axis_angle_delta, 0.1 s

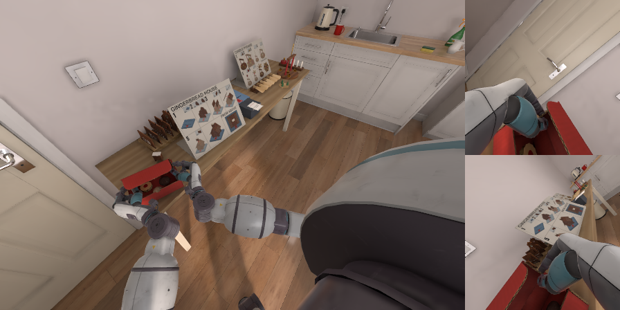R 664 -102 887, 84 51 -15, 52 -85 1, 0, tips 19 48 153, 25 73 156, 9 56 79. L 676 86 888, 96 -25 -15, -25 -97 0, 0, tips 23 -51 152, 24 -73 156, 9 -56 79. Base. Camera 134 -46 1508, 53 -38 -76, -58 -81 0

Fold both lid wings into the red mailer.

right position: -0.2 -0.1 -0.6; rotation: 0.08 0.49 0.87 1.4; gripper: 0.0; thumb: 0.4 1.4 -0.5; index: 0.2 -2.2 -0.8; middle: 0.0 0.0 0.0
left position: -0.1 0.3 -0.6; rotation: -0.17 0.51 -0.84 1.0; gripper: 0.0; thumb: 0.0 -1.2 -0.4; index: 0.3 2.1 -0.7; middle: 0.0 0.0 0.0
base: 0.0 0.0 0.0
